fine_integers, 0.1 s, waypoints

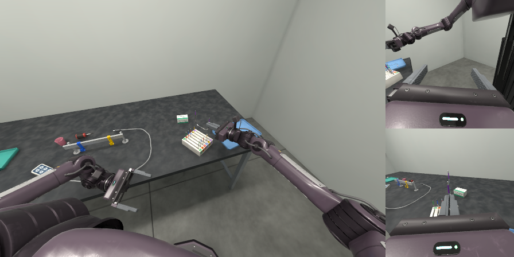R 653 131 170, 35 93 -14, 93 -36 0, 1. L 247 280 118, 12 -99 -7, -97 -11 -23, 110. Camera 133 32 630, 68 25 -68, 35 -94 0
65303,13090,16994,-15903,-10973,-13882,149,24689,28036,11840,12432,-13797,14229,11000

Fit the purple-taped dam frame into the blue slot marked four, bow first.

64105,13522,16770,-15969,-10961,-13842,0,24691,28028,11926,12434,-13813,14232,11000
